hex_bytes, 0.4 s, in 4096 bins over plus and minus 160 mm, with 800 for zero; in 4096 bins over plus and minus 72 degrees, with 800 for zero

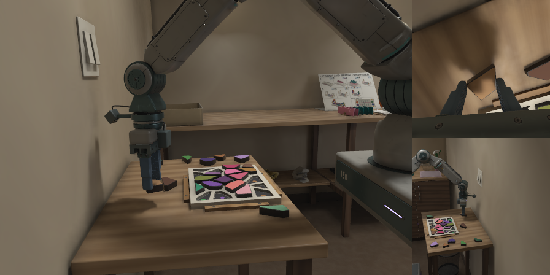R -129 227 662, 0 100 0, 18 1 98, 46. Base. Camera 288, -1 20 98, 100 3 0

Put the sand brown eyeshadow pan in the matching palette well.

29B9507E67FC804913A34800800800
